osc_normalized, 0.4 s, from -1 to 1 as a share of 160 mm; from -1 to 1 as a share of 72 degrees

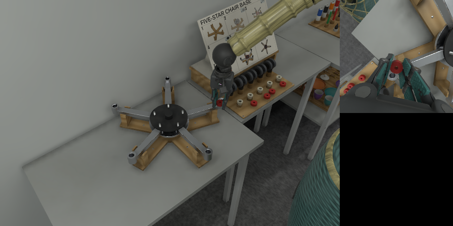R 599 -247 132, 0 -1 -100, 97 25 0, 26. Camera 192 629 1033, 43 -56 -71, -82 -57 -4

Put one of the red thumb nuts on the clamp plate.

[0.156, 0.296, 0.001, 0.003, 0.004, 0.489, 0.72]
